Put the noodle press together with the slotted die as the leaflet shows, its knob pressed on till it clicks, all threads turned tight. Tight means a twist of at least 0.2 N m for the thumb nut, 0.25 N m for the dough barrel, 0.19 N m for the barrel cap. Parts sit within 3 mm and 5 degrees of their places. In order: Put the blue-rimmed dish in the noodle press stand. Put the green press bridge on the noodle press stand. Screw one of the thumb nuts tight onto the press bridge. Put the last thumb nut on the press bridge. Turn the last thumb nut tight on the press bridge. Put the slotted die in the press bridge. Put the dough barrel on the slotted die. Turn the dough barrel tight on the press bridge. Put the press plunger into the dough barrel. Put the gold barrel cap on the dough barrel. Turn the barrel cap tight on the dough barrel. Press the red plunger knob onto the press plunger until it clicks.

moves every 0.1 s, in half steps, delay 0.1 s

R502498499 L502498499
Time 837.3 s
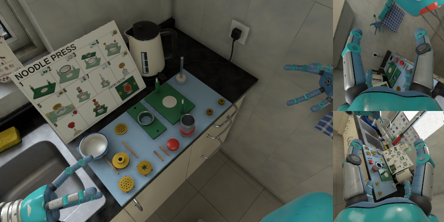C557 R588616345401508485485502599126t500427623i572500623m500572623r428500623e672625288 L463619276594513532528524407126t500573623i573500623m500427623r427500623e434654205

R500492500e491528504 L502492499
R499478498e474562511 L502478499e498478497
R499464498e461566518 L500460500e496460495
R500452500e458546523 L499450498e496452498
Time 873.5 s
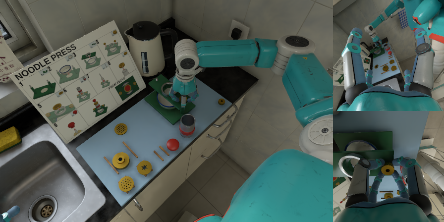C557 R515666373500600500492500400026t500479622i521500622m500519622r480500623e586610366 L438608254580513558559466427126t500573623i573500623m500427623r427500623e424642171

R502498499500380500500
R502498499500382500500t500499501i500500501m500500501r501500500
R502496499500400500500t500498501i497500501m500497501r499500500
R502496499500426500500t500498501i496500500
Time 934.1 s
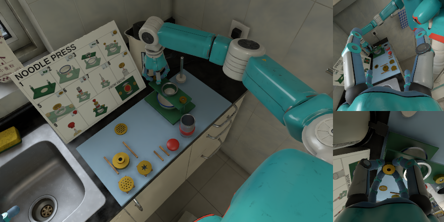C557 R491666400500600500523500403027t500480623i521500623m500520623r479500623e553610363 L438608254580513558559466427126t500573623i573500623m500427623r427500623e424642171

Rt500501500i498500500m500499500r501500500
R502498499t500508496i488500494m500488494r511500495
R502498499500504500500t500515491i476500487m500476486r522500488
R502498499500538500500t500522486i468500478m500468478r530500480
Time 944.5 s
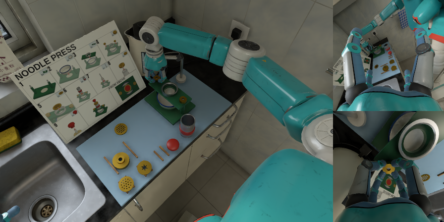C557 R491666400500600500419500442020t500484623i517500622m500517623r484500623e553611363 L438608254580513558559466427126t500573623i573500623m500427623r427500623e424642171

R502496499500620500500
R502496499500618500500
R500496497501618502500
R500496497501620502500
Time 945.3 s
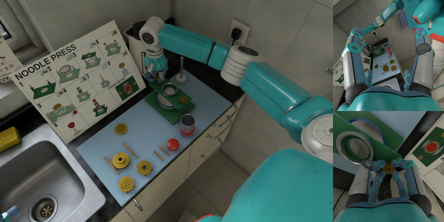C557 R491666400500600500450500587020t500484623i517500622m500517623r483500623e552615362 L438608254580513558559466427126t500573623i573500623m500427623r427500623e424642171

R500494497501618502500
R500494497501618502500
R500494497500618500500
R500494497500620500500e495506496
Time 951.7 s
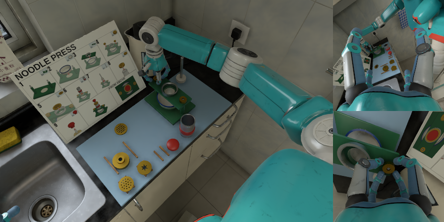C557 R491666399500600500474500597033t500477623i524500623m500523623r477500623e552615362 L438608254580513558559466427126t500573623i573500623m500427623r427500623e424642171

R502498499500382500500
R502498499500380500500
R502496499499380498500
R502496499499380498500
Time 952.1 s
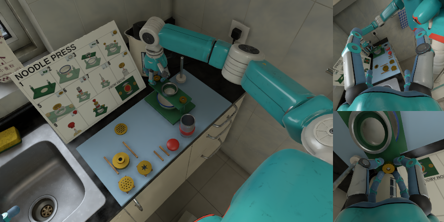C557 R491666399499600500409499541033t500477623i523500623m500523623r477500623e553613362 L438608254580513558559466427126t500573623i573500623m500427623r427500623e424642171

R500496500500382500500
R502498499500382500500t500503500i497500500m500497500r503500500
R502496499500390500500t500506500i495500500m500495500r505500500
R502496499500402500500i495500500m500495500r505500500
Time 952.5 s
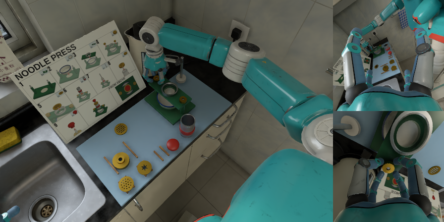C557 R491666399500600500417500444032t500478623i523500623m500523623r477500623e553612363 L438608254580513558559466427126t500573623i573500623m500427623r427500623e424642171

R502496499500434500500t500506500i494500500m500495500r506500500
Rt500500499i494500500m500494500r506500500
Ri494500499m500499499r501500499
R500498497500500500500t500509496i490500495m500489495r511500495
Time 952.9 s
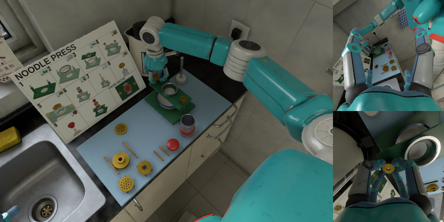C557 R491666400500600500453500412024t500482624i518500624m500519624r481500624e553611363 L438608254580513558559466427126t500573623i573500623m500427623r427500623e424642171

R502498499500502500500t500518492i479500488m500479488r522500488
R502498499500522500500t500519491i477500486m500477487r524500486e501494502
R500498497500550500500
R500496497500580500500
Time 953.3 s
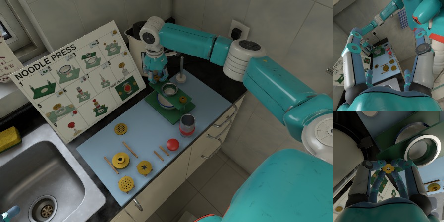C557 R491666400500600500447500415021t500484623i516500623m500517623r482500623e553610363 L438608254580513558559466427126t500573623i573500623m500427623r427500623e424642171

R500496497500604500500i477500486m500476486r524500486
R499496498501614502500t500519490i475500485m500475485r526500485
R499496498501618502500
R500496500501620502500t500520489i474500483m500474484r527500483
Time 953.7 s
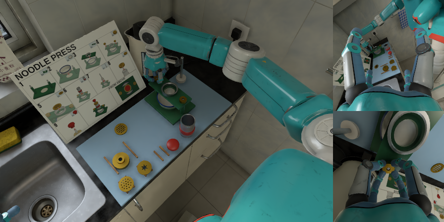C557 R491666399500600500404500470020t500484623i516500623m500517623r483500623e553612363 L438608254580513558559466427126t500573623i573500623m500427623r427500623e424642171

R500496500501620502500t500522487i472500480m500471481r530500480
R500496500501620502500t500523486i470500479m500470479r531500479e499504498
R500496500501618502500t500521488i473500482m500472482r528500482
R500496500501618502500t500518490i476500485m500475485r525500485
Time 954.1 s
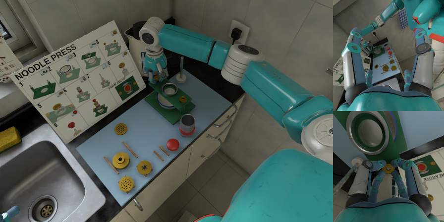C557 R491666399500600500412500547020t500484623i516500623m500517623r483500623e552614362 L438608254580513558559466427126t500573623i573500623m500427623r427500623e424642171

R500496500500618500500t500521488i473500482m500473482r528500482
R500496500500602500500t500523486i471500480m500470480r531500479
R500496500501580502500t500518490i476500485m500475485r525500484
R502496499501570502500
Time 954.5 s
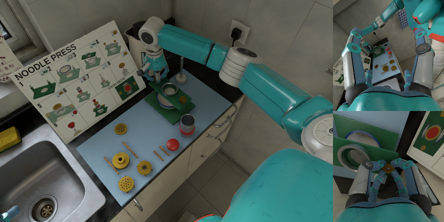C557 R491666399500600500487500599020t500484623i516500623m500517623r483500623e551616361 L438608254580513558559466427126t500573623i573500623m500427623r427500623e424642171

R502496499501570502500t500521488i473500482m500473482r528500481
R502496499500570500500t500519489i475499484m500474484r527499483e500500500
R502496499500568500500t500517490i477499486m500477486r524499485
R502496499500554500500t500519489i474499484m500474484r527499483
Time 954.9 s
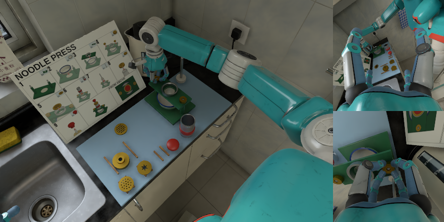C557 R491666399500600500538500592020t500484623i516500623m500517623r483500623e551617361 L438608254580513558559466427126t500573623i573500623m500427623r427500623e424642171

R502496499502536499500t500521487i472499481m500471481r529499480
R502496499502526499500t500522486i470499479m500470479r531499479
R502496499500500500500
Rt500522487
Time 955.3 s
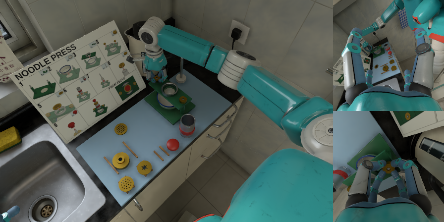C557 R491666400500600500565500576020t500484623i516500623m500517623r483500623e551617360 L438608254580513558559466427126t500573623i573500623m500427623r427500623e424642171

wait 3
Rt500521488i472499481m500471481r529499481
Rt500511495i485500493m500485493r515500493
R502494499t500499500i500500501m500500501r500500501
Rt500498500i501500500m500501500r499500500
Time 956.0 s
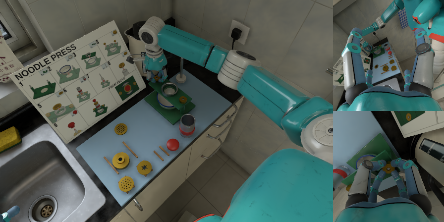C557 R491666400500600500561500579020t500484623i516500623m500517623r483500623e551617360 L438608254580513558559466427126t500573623i573500623m500427623r427500623e424642171

R502494499t500497499i502500499m500503499r498500499
Rt500497499i503500499m500503499r497500499
R500492497t500500499i501500499m500500499r500500499
R499482496502500503500t500496500i505500500m500504500r496500500
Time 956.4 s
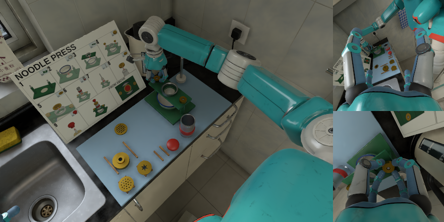C557 R491665400500600500561500579027t500480623i520500623m500521623r480500623e551617360 L438608254580513558559466427126t500573623i573500623m500427623r427500623e424642171

R497472492507498507500t500495500i505500500m500504500r495500500
R492468481517496517500i505500500m500505500
R483468470527496527500t500496500i504500500m500504500r496500500
R475480459533496533500i503500500m500503500
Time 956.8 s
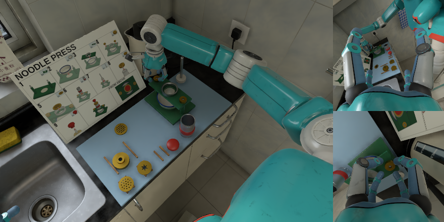C557 R489661398494600506560499580035t500476623i524500623m500524623r476500623e555618362 L438608254580513558559466427126t500573623i573500623m500427623r427500623e424642171

R465494449536494536500t500497500i504500500m500504500r496500500
R456512436532492534500
R449526429524490530500t500496500i504500500m500504500r496500500
R443540425512490521500e488542477
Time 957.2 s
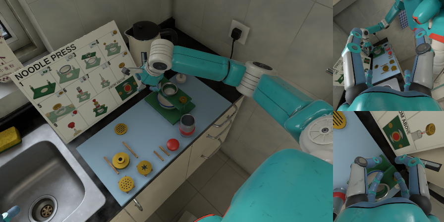C557 R480661386467589532557492582043t500472623i528500623m500528623r472500623e566627360 L438608254580513558559466427126t500573623i573500623m500427623r427500623e424642171

R441550424501490509500t500496500i504500500m500504500r496500500
R440550427490490493500
R443544430482490478500t500497500i504500500m500504500r496500500
R448532439477490468500
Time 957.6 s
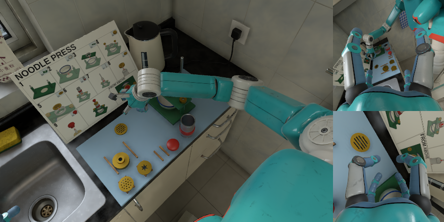C557 R466672370463589528551494586051t500468623i532500623m500532623r468500623e558635354 L438608254580513558559466427126t500573623i573500623m500427623r427500623e424642171

R455522448474492460500t500497500i503500500m500503500r497500500
R464514460475494459500
R471512467478494462500i502500500
R482512476483496473500m500501500
